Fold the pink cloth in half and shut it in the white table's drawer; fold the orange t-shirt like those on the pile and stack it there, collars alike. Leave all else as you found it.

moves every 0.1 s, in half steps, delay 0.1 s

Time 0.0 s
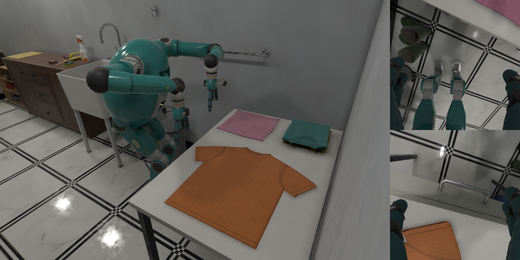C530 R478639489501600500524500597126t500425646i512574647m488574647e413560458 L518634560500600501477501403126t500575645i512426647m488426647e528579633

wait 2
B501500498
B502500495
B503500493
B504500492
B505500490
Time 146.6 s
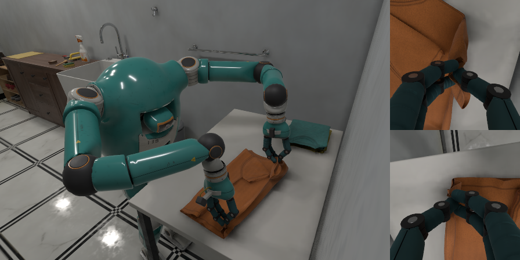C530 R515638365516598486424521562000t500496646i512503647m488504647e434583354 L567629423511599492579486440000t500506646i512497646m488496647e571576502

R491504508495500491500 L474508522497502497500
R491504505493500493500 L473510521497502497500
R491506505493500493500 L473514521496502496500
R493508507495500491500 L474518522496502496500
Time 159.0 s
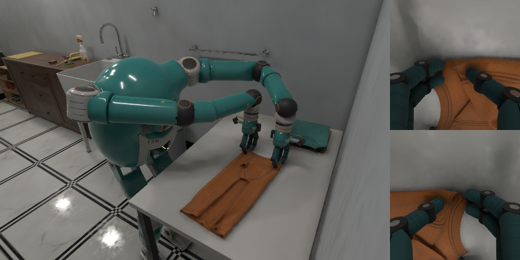C530 R552649464497600497564504577027t500477645i512521646m488521646e487587434 L576649441497600496436495423028t500523645i512478646m488478646e571579516

L500508500
Rt500500501m500501501
hold
Lm500500501
Rm500502501 L500506500
Lt500501501
Lm500499501
L500504500
R500504500m500502501
hold
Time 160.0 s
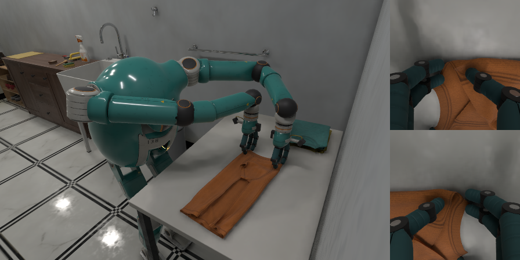C530 R552648464497600496564504577027t500477646i512521646m488521646e487587434 L576649440497600496436496423027t500523645i512478646m488478647e571579516

hold
Rt500506500i500495500m500496500 L500506500t500495500i500504500m500505500
R499504498m500495500 L497506499
R497506495 L496506498t500495500i500504500m500505500
R497504495t500506499i500495500m500495500 L498506497t500495500i500504500m500505500
R498504497t500506500i500495500m500495500 L498504497t500495500i500504500m500505500
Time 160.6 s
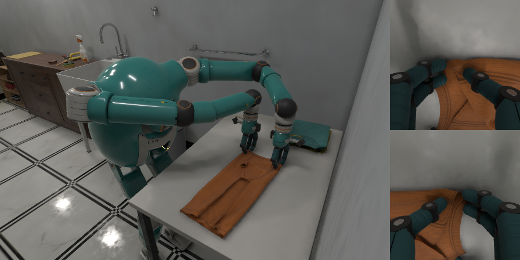C530 R552648464497600496564505577019t500481646i512517646m488518646e487587433 L576649440497600496436495423020t500519645i512481646m488482646e571579515

R498506497t500505500i500495500m500495500 L497506499t500495500i500504500m500505500
R498504497t500505500i500495500m500495500 L496506498t500495500i500504500m500505500
R498506497t500501500i500495500m500494500 Lt500495500i500505500m500505500
R498506497t500499500i500495500m500494500 L499506498t500495500i500505500m500505500
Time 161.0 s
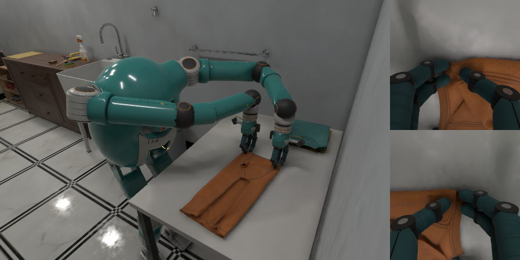C530 R551648463497600496564505577010t500486646i512513647m488514647e487587431 L575649439497600496436495423011t500514645i512485646m488487647e571580515

Ri500494500m500494500 Lt500495500i500505500m500506500
Ri500494500m500493499 Lt500501500i500505500m500506500
Ri500494500m500493499 Lt500501500i500506500m500506500
Ri500493499m500493499 L501506502i500506499m500507499
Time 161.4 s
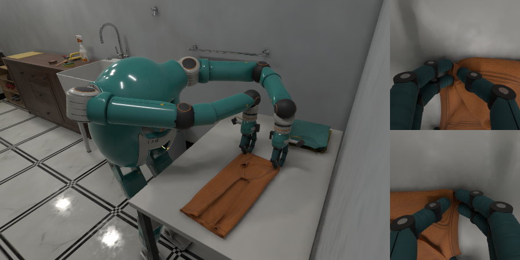C530 R551648463498600497564504577007t500485646i512508647m488510648e486588430 L575649438497600496436495423004t500511646i512489647m488491647e571580514

Ri500493499m500493499 Li500507499m500507499
Rm500493499 Li500507499m500506499
R501504497t500507497i500494497m500494497 Lm500505499
Rt500520491i500485492m500485492 Li500507499
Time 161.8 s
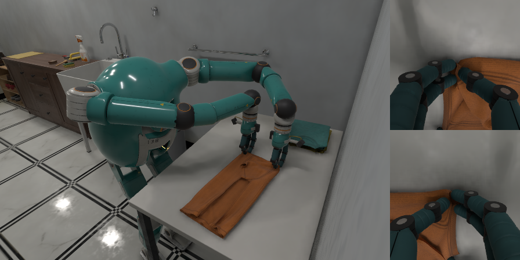C530 R551648463497600497564504577002t500484646i512502647m488505648e486588430 L575649439497600496436495423001t500513646i512493647m488496648e571580514

R499506498t500531483i500477486m500477486 L500504500t500486494i500511495m500511494
Rt500532480i500476484m500476485 Lt500474486i500519489m500521488
R500504500t500530481m500477486 Lt500466479i500524484m500527483
Lt500468479
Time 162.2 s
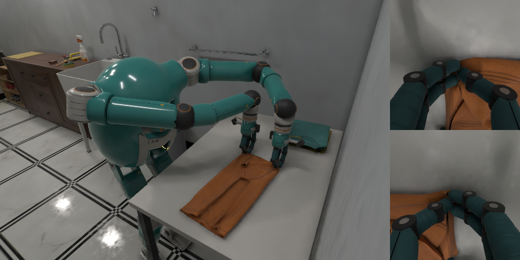C530 R551649463497600496564504577000t500489644i512500646m488501645e486588430 L575649439497600496436495423000t500511645i512499646m488498647e571580514

Rm500478486 Li500522486
hold
hold
Lt500470480
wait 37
R500502500 L500500500
R497498499 L499498498t500471481
R495494496 L497494495
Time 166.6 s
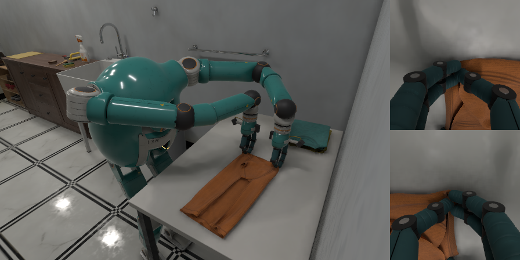C530 R550648463497600496564504577000t500490644i512500646m488501645e486588429 L575649439497600497436496423000t500508644i512500645m488498646e571580514

R493490493502500499500 L494488492
R492484488i500477485 L492482488502500499500
R490480485502500499500 L488480486
R486474483503500498500 L486476483502500499500
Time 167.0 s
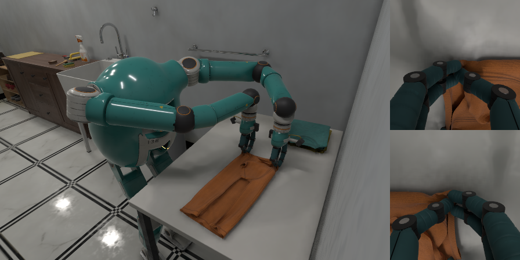C530 R549645460498600497564503577000t500490644i512499645m488501645e486588423 L573646437498600497436496423000t500507643i512500645m488498647e571579512

R484472480 L485472481502500499500t500472482
R482470476503500501500 L484470480503500498500
R480468477503500501500 L480470477
R479466476503500498500 L479468476503500498500
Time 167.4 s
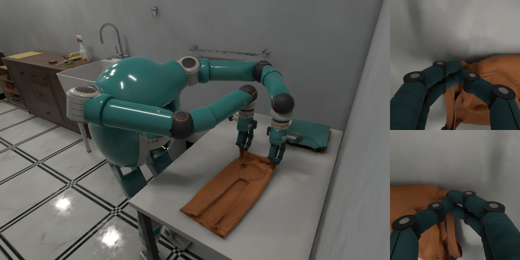C530 R545639456499600499564501577000t500490644i512499645m488501645e485588414 L569639432499600499436498423000t500507643i512500645m488498647e571577507

R478466474 L480468475
R478468471 L479468473
R478468471499500498500e491480455 L478468474499500498500
R475466471e491466451 L475468474
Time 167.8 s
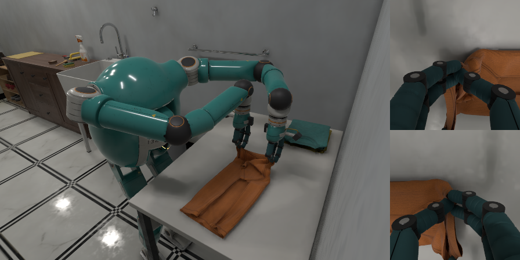C530 R541632451501600500564499577000t500490644i512499645m488501645e483587407 L566633427500600500436500423000t500507643i512500645m488498647e571575502

R474466469497500499500e488460453 L474468472499500498500
R473466467e485460457 L474468469
R473470467e484470458 L475472471499498498500
R473472467499500498500e481472457 L474474469
